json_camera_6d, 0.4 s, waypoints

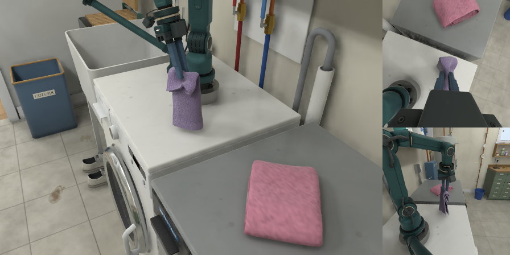R -24 -150 884, 25 91 34, -72 41 -57, 10. Camera 595, 0 -81 -59
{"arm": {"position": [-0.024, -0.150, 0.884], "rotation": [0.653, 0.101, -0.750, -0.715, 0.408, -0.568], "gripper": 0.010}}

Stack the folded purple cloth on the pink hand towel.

{"arm": {"position": [0.119, -0.117, 0.823], "rotation": [0.820, -0.046, -0.570, -0.469, 0.517, -0.716], "gripper": 0.005}}
